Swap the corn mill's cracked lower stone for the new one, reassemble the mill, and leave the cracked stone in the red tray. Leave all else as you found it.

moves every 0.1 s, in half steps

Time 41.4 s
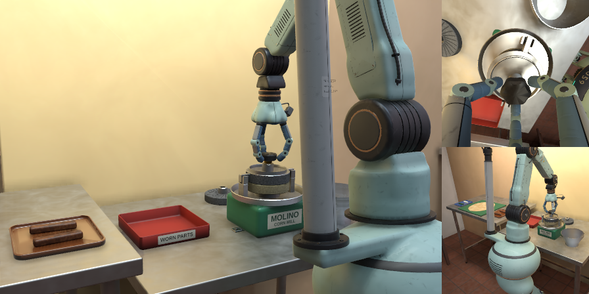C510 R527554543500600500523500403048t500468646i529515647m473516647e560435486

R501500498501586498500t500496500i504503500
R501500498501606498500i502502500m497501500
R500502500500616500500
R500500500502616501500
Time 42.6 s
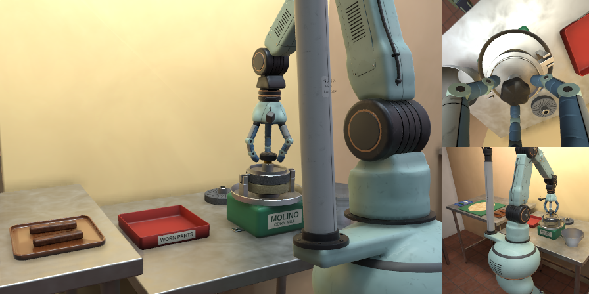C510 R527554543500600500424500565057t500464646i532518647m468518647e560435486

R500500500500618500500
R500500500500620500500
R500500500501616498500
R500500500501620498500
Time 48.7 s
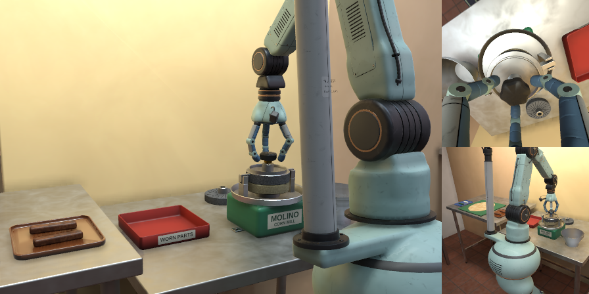C510 R527553543500600500417500556057t500463647i531518647m468518646e560435486

R500500500500618500500
R500500500500618500500
R500500500502620501500
R500500500502620501500
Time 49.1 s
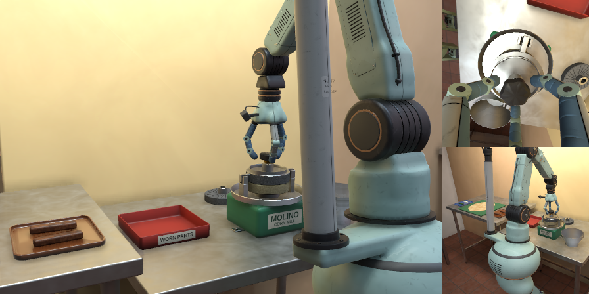C510 R527554543500600500492500600057t500463647i531518647m468518646e560435486

R500500500500618500500
R500500500500616500500
R500500500500618500500
R500500500500618500500
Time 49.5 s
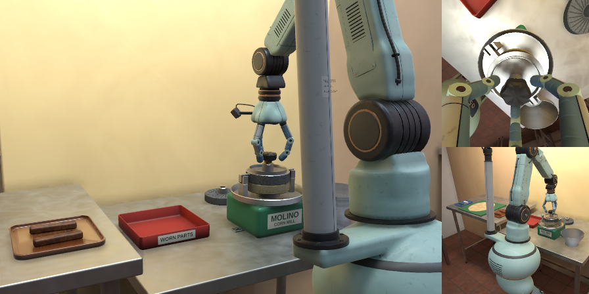C510 R527554543500600500571500570057t500463647i531518647m468518646e560435486

R500500500502620501500
R500500500503618499500
R500498500500616500500t500507500i495497500m505497500
R500500500500596500500t500512500i490494500m510494500
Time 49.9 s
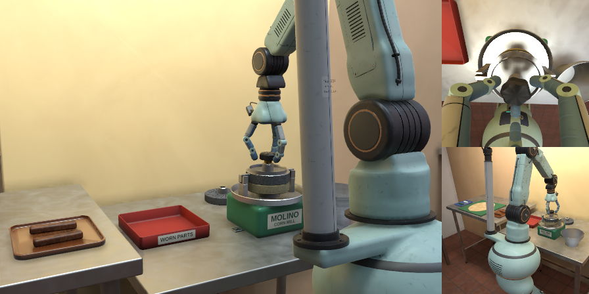C510 R527553543500600500600500492050t500467647i529516647m471517646e560435486

R500500500500572500500t500505499i493496500m507496500
R500500500500540500500t500507497i491495497m508495497
R500500500500510500500t500517492i477488489m520488490
R500500500500474500500t500527487i466482479m531481481
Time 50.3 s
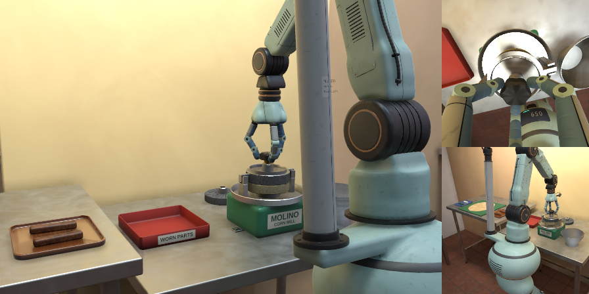C510 R527554543500600500596500471042t500472646i526514646m475515646e560435486

R500500500500444500500t500527487i466482478m532481480
R501498498500414500500i467481479
R501498498500394500500
R501498498500386500500
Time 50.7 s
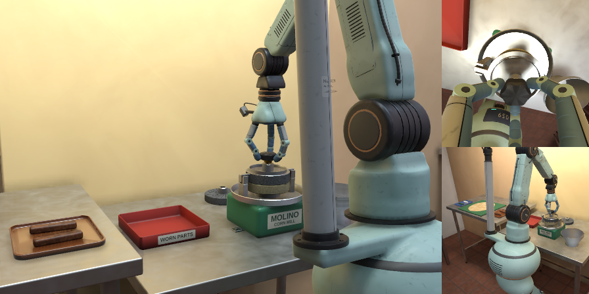C510 R527554543500600500593500537041t500472645i525514646m475514646e560435486

R501498498500382500500
R500498500500380500500
R500498500498382499500
R500498500498382499500
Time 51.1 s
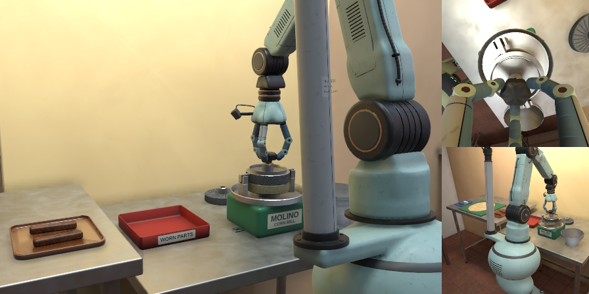C510 R527554543501600500531500595041t500472645i525514646m475514646e560435486

R500498500500382500500
R500498500499380502500
R500498500500380500500
R500498500500380500500
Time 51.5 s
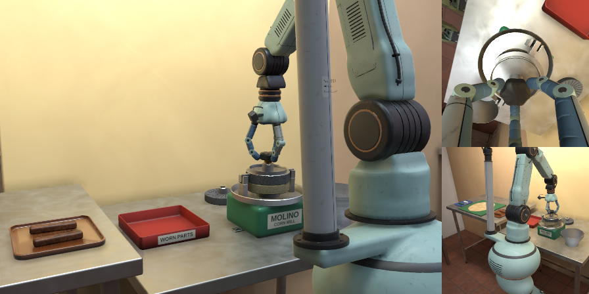C510 R527554543500600501446500584041t500472646i525514646m474514646e560435485

R500498500498382499500
R500498500498382499500m533483480
R500498500500382500500
R500498500500380500500
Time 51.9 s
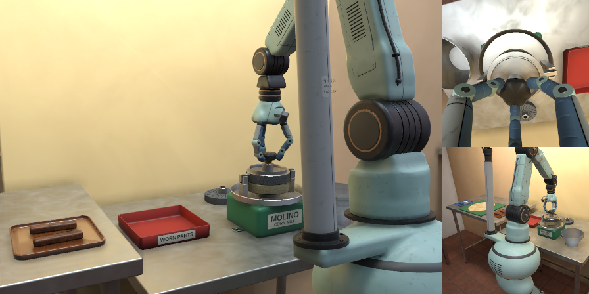C510 R527554543500600500402500522041t500472646i525514646m475514646e560435485

R498498499498382499500
R498498499498382499500
R498496499500382500500
R498496499500380500500
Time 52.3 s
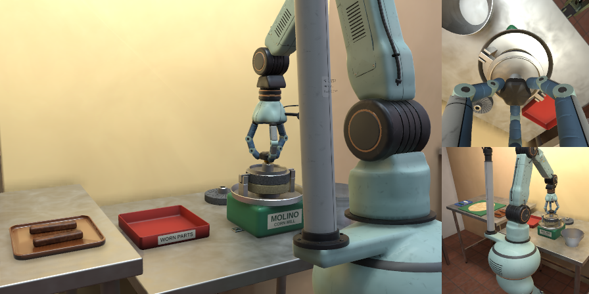C510 R527553543500600500428500430041t500472646i525514646m475514646e560435485

R498496499500382500500
R498494499500380500500
R498494499500384500500
R498494499500404500500
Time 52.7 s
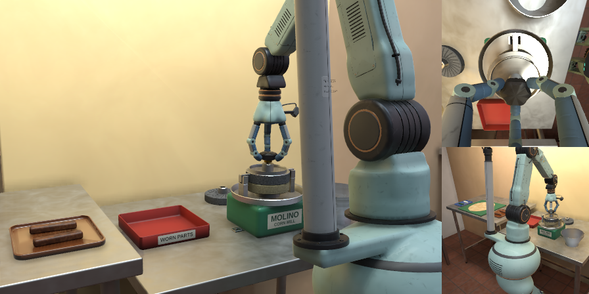C510 R527553543500600500506500400041t500472646i525514646m475514646e560435485

R499492497500428500500
R499492497500460500500
R499494497500486500500
hold
